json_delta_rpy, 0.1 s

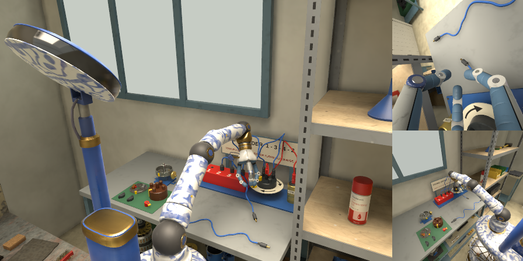R 559 -69 149, -47 -35 -81, 68 45 -58, 27, tips 0 -21 147, 19 11 147, -18 10 146. Base. Camera -582 -553 879, 78 52 -36, 53 -84 -5

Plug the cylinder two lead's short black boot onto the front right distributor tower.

{"arm": {"position": {"x": -2.7, "y": -4.4, "z": -19.5}, "rotation": {"roll": -0.4, "pitch": 1.0, "yaw": 0.1}}}
